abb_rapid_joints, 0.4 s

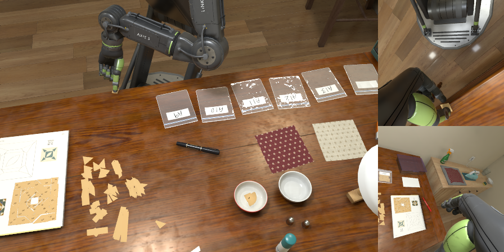R joints 126 5 -85 84 -91 95 -101, 450 73 514, 0 0 -100, 100 0 0, 96, tips 15 -12 123, 21 106 124, 4 106 125, -13 107 122, -28 104 102. L joints 20 27 -75 120 9 -93 -63, 288 88 0, 68 37 -63, 41 52 75, 3, tips 14 -32 125, 16 -56 126, 6 -43 74, -10 -40 66, -22 -39 59. Torso joints 459. Camera 749 675 846, -46 -30 -83, -55 83 0
T_ROB_R: MoveAbsJ [126.1,4.8,-85.3,83.6,-91.3,94.5,-101.4], vmax, fine, tool0;
T_ROB_R: g_MoveTo 96.0;
T_ROB_R: Set_thumb [14.9,-12.0,123.1];
T_ROB_R: Set_index [21.1,105.6,124.2];
T_ROB_R: Set_middle [3.9,106.3,125.3];
T_ROB_R: Set_ring [-12.6,106.7,121.6];
T_ROB_R: Set_little [-28.2,104.3,102.2];
T_ROB_L: MoveAbsJ [19.5,26.6,-75.1,119.6,9.2,-93.3,-62.9], vmax, fine, tool0;
T_ROB_L: g_MoveTo 3.0;
T_ROB_L: Set_thumb [14.5,-31.9,124.6];
T_ROB_L: Set_index [15.9,-56.5,125.9];
T_ROB_L: Set_middle [6.4,-43.4,74.0];
T_ROB_L: Set_ring [-9.8,-40.1,66.1];
T_ROB_L: Set_little [-21.5,-39.4,59.5];
Set_torso [459.2];

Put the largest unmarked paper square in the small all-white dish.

T_ROB_L: MoveAbsJ [19.8,26.8,-74.8,120.2,9.6,-93.7,-63.0], vmax, fine, tool0;
T_ROB_L: g_MoveTo 0.0;
T_ROB_L: Set_thumb [14.6,-32.7,124.3];
T_ROB_L: Set_index [16.5,-48.6,124.9];
T_ROB_L: Set_middle [6.3,-43.4,73.5];
T_ROB_L: Set_ring [-9.9,-40.2,65.7];
T_ROB_L: Set_little [-21.2,-39.5,59.1];
